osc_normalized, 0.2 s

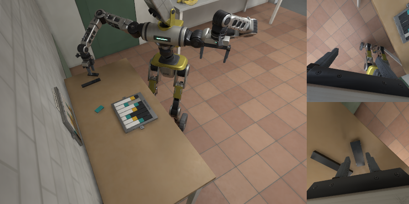R 267 -549 38, 0 1 -100, -98 -19 0, 46. L 301 349 377, 0 0 -100, 0 -100 0, 110. Base. Camera 1160 377 975, -60 -27 -75, -36 93 -5

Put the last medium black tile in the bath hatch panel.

[0.003, 0.001, -0.082, 0.000, 0.000, 0.000, 0.17, 0.000, 0.000, 0.000, 0.000, 0.000, 0.000, -1.00, 0.000, 0.000, 0.000]
